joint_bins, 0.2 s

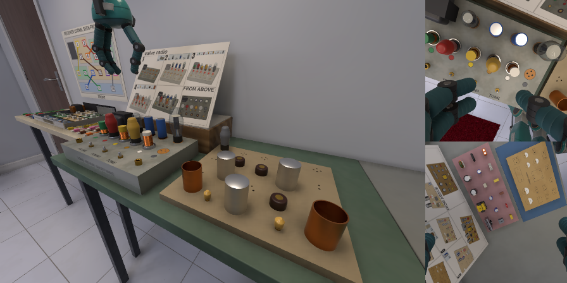R joints -26 111 70 116 -58 106 132, 297 -365 334, 0 1 -100, 0 100 1, 126, tips 0 -75 146, 12 74 147, -12 74 147. L joints 84 127 -72 106 -68 88 -51, 291 558 254, 1 1 -100, 62 -79 0, 42, tips 0 30 145, 12 -29 147, -12 -29 147. Torso joints 466. Base. Head 49 23. Camera 168 70 235, 61 69 -39, 75 -66 0

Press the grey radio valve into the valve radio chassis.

128 128 128 128 128 128 128 255 128 128 128 128 128 128 128 128 128 134 109 148 115 127 152 85 86 128 128 128 128 128 128 128 128 128 128 128 128 128 128 128
